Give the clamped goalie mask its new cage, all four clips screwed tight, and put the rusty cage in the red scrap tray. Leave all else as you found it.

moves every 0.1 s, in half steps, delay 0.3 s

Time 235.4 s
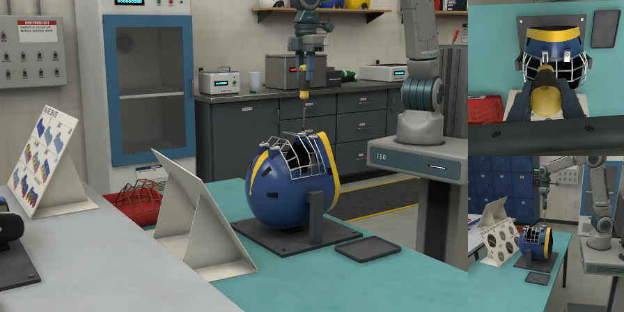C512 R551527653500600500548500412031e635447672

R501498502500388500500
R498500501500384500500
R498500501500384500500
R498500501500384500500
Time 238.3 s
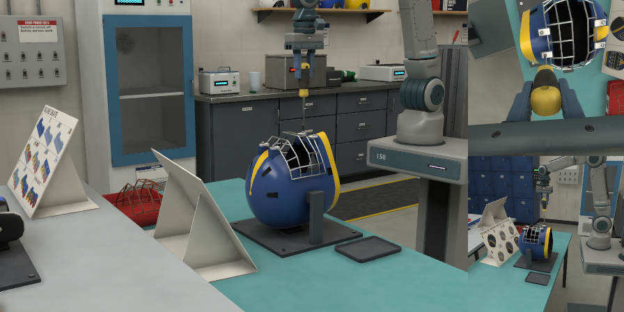C512 R550526653500600499411500454031e634447675

R500510500500546500500
R501508502500590500500
R500508503500612500500
R500508500500618500500
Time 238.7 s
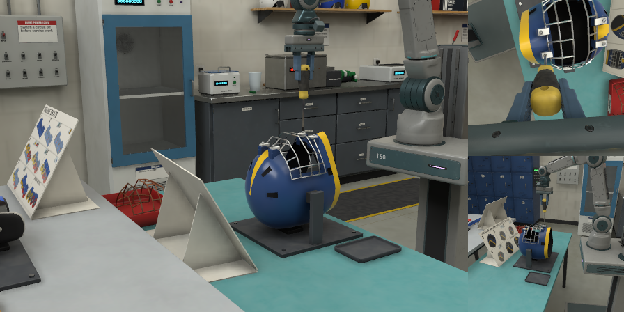C512 R550527653500600499403500475031e634447675

R500508500502618499500
R501508502499618498500
R501508502499618498500
R503508500500618500500
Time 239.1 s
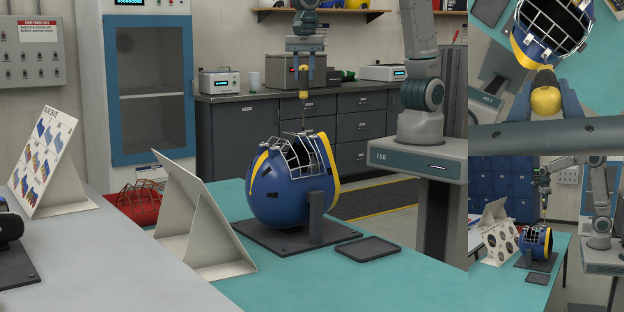C512 R551527653499600500412500548031e634447675

R502508499500618500500
R502508499499618498500
R500508500499618498500
R502510499499618498500
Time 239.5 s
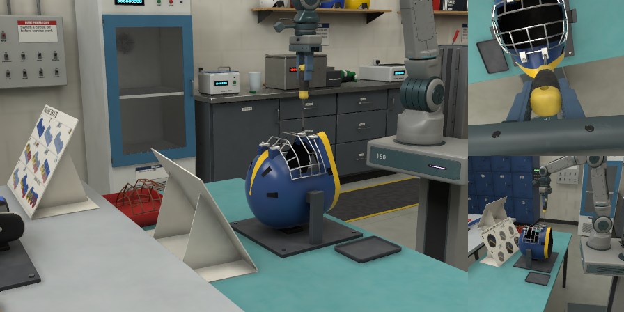C512 R551527653499600500489500599031e635447675

R503510497500618500500
R502510499500618500500
R500510497499616498500
R500510497499618498500
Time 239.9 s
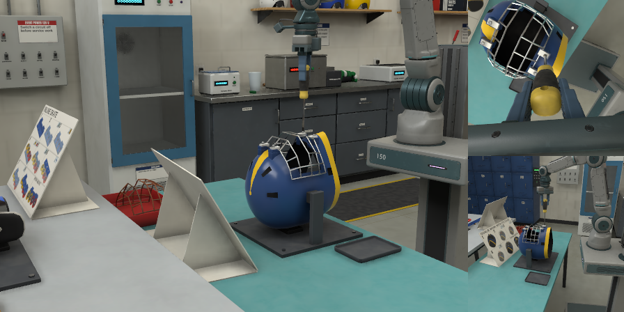C512 R551527653499600500560500580031e635447674

R500510497500618500500
R500510497500618500500e500502487
R499510498499618498500
R497510497499618498500
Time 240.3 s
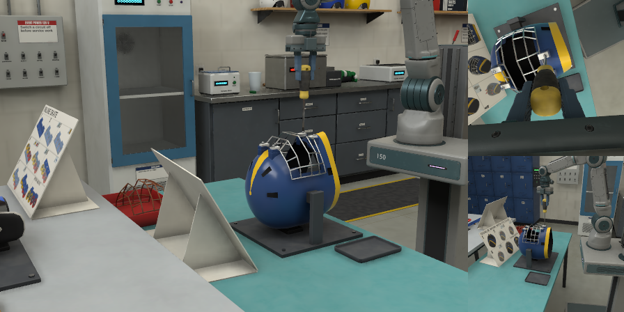C512 R551527653499600500600501497031e635447674

R499510498500618500500
R499508498500610500500
R499502498500570500500
R500494500500518500500
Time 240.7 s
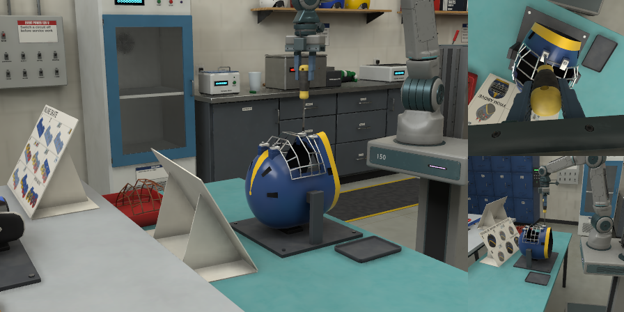C512 R551527653500600500563500423031e635447672

R500492500500458500500
R501492502500410500500
R501498502500388500500
R501500502500384500500
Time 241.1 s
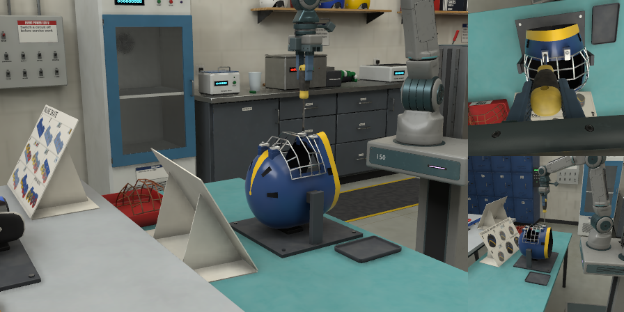C512 R551527653500600500558500419031e635447672

R503500500500384500500
R501498502500384500500
R498498501500384500500
R498500501502384499500
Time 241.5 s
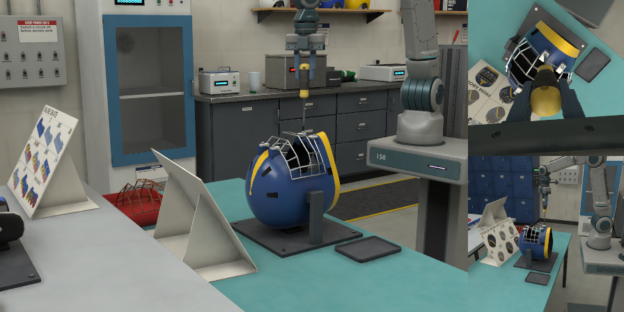C512 R551526653500600500599500489031e635447673

R501500502502384499500
R501500502500384500500
R500498503500384500500
R497500503500384500500
